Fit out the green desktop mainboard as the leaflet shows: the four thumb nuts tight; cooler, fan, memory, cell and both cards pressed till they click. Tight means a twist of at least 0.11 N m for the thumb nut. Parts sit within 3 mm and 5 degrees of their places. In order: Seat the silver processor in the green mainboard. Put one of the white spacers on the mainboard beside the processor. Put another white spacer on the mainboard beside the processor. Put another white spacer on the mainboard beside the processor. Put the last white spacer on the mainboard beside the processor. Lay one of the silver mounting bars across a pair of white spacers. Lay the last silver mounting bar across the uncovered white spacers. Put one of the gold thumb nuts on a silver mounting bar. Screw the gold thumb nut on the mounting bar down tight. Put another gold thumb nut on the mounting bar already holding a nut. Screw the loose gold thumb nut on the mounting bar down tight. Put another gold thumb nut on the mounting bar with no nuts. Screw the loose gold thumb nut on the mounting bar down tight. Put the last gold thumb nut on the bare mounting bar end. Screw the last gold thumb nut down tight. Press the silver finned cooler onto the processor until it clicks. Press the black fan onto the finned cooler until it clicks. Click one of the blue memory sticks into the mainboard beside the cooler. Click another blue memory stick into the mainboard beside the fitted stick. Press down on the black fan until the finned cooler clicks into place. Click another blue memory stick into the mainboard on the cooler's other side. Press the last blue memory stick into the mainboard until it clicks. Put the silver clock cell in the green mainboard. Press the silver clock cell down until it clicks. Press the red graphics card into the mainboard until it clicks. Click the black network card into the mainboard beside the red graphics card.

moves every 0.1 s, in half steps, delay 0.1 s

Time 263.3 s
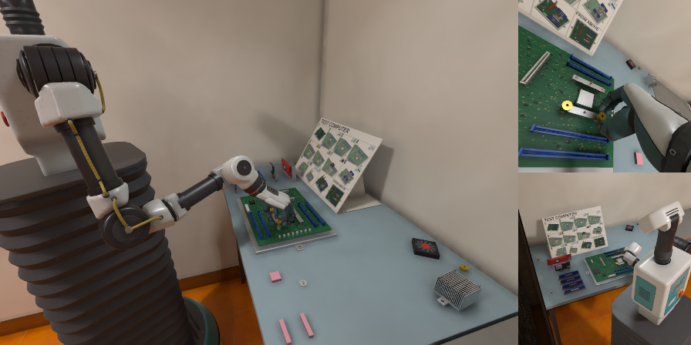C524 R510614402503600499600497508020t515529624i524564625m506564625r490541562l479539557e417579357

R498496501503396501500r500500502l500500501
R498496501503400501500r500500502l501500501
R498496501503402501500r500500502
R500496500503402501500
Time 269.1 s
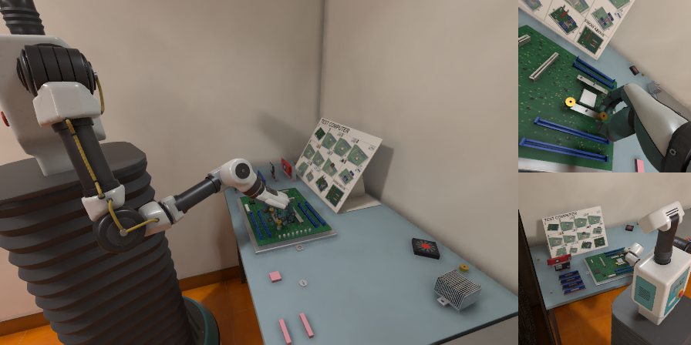C524 R509614403506600501599494509022t515529624i524565625m506567625r490541559l478540553e416579357

Rr500500502l500500503
Rr500500502l500500502
Rt500500501
Rr500500502
Rr500500502l501500501
hold
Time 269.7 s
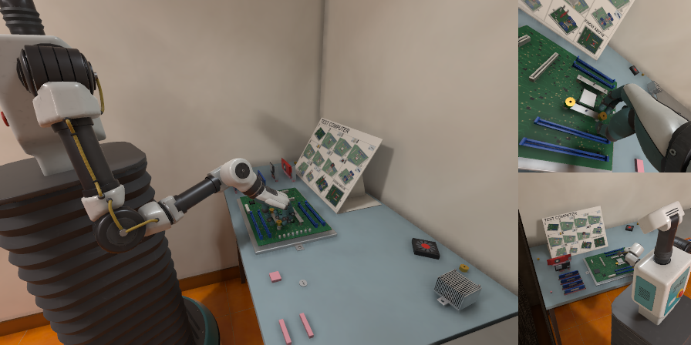C524 R509614403506600501599494508023t515528625i524566625m506565625r490541565l478539559e416579357

hold
R498490501
R498476501
R500456500t500499500m500501501
R501438502
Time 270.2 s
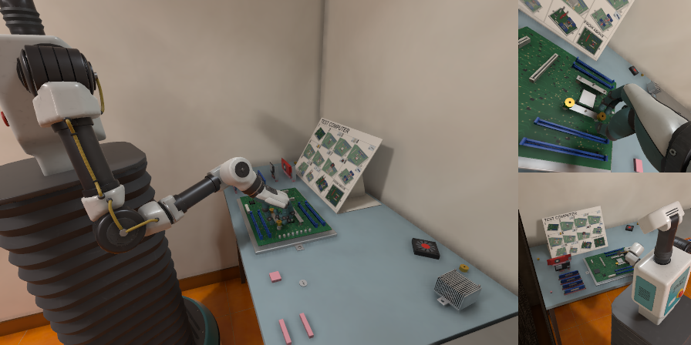C524 R509613403506600501599494509022t515528625i524566625m506565625r490541566l479539559e416579356

R499430503
R497432504
R498448501
hold
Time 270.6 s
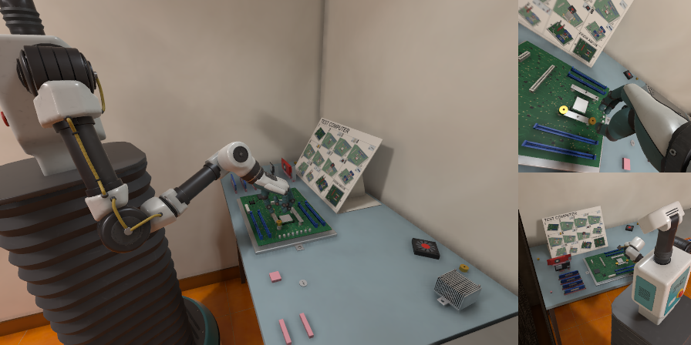C524 R509601403506600501599494509024t515527625i524566625m506566626r490541566l479539559e420578355

hold
R499498503
hold
hold
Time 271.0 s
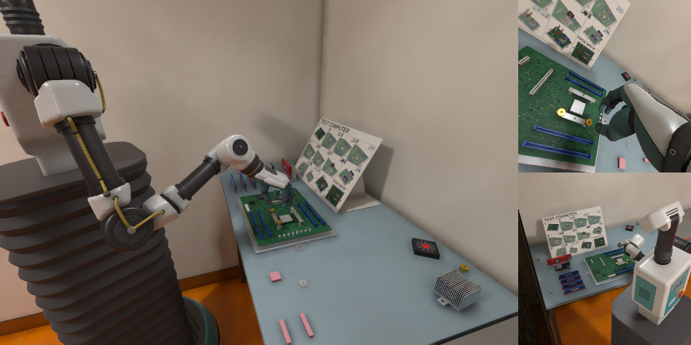C524 R509597403506600501599494509024t515527625i524566625m506566626r490541566l479539559e421577355

hold
B501500503
B506500511
B512501524
B519501537
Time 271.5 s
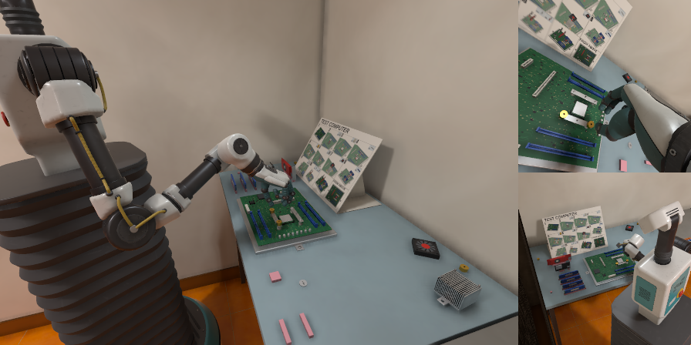C524 R510597406506600501599494510024t515527625i524566625m506566626r490541566l479539559e423577356

R503500507 B525502549
B530502559
B534503568
B537503574
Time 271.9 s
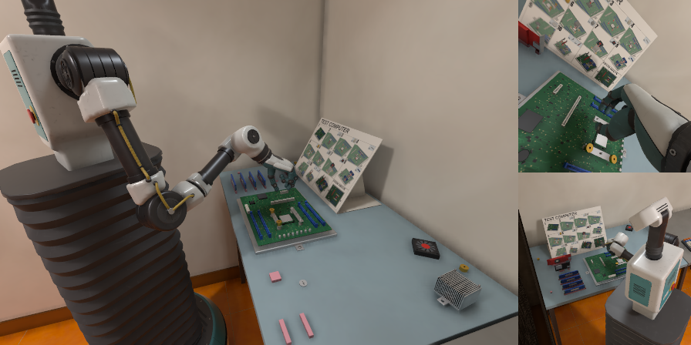C524 R516597435505600502597494525024t515527625i524566625m506566626r490541566l479539559e435577371

B539504579
B541504582
B540504581
B540504580
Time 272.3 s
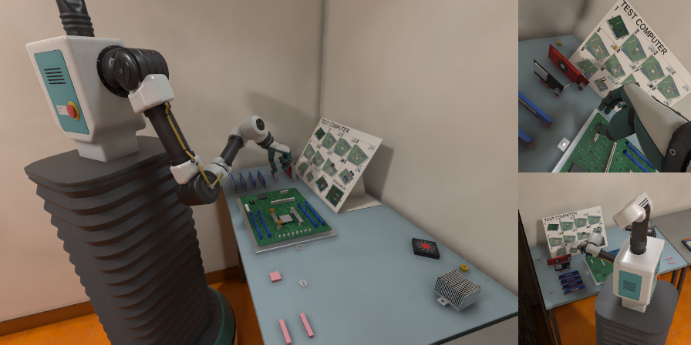C524 R517597478505600503589494546024t515527625i524566625m506566626r490541566l479539559e451577397

B537503574
B534503567
B529502559
B524502550
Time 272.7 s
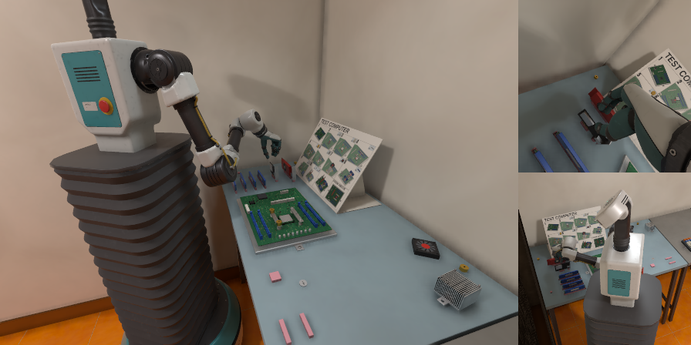C524 R509598519504600503577495563024t515527625i524566625m506566626r490541566l479539559e462577426

B518501537
B512501524
hold
hold
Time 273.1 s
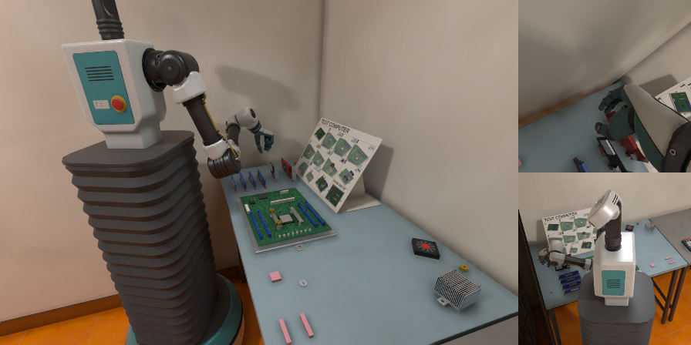C524 R502598536504600504571495570024t515527625i524566625m506566626r490541566l479539559e465577442

hold
R519502507500498500500 B500500500
R543508521500496500500
R571514533498494501500
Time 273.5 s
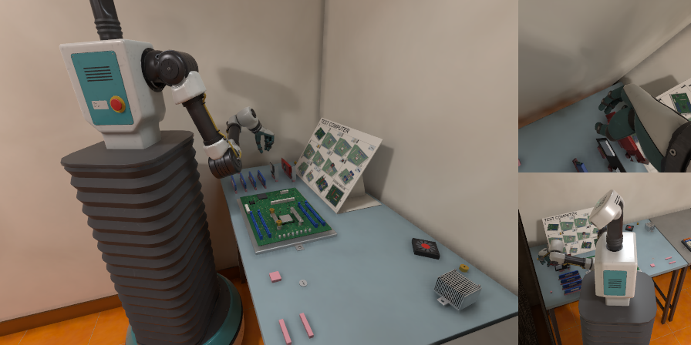C524 R504598536504600504570494571024t515527625i524566625m506566626r490541566l479539559e466577443

R587520538498492501500
R599522539500490500500
R600524538500488500500
R600528538500488500500
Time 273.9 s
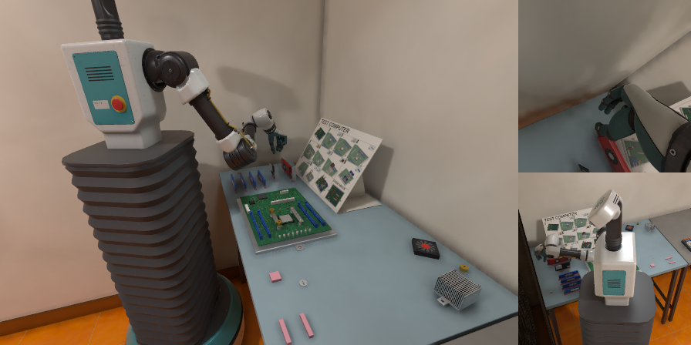C524 R522603544503600503566496575024t515527625i524566625m506566626r490541566l479539559e479571447

R599532539500490500500
R589536537502490499500
R575538531502492499500
R549538519499494498500
